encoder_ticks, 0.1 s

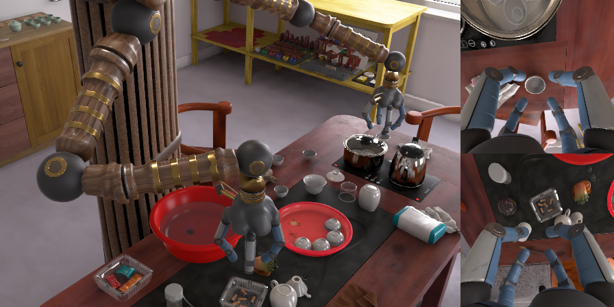R joints 90 59 -100 122 59 -98 10, 492 -429 230, 0 0 -100, 92 39 0, 56, tips 0 -37 179, 38 0 179, 0 38 179, -38 0 179. L joints 70 68 -102 59 77 -69 17, 636 687 84, -1 -1 -100, -92 -38 1, 72, tips 0 46 179, 46 0 179, 0 -46 179, -45 0 179. Torso joints 480. Base. Camera 832 -1325 1108, -34 78 -52, 91 41 2
3069,2724,913,3437,2719,929,2162,56,0,-37,179,38,0,179,0,38,179,-38,0,179,2843,2817,886,2720,2919,1261,2238,72,0,46,179,46,0,179,0,-46,179,-45,0,179,480,0,0,2048

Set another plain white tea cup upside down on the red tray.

3069,2724,913,3438,2719,929,2162,56,0,-37,179,37,0,179,0,38,179,-38,-1,179,2822,2808,893,2680,2915,1276,2222,72,0,45,179,46,0,179,0,-46,179,-45,0,179,480,0,0,2048
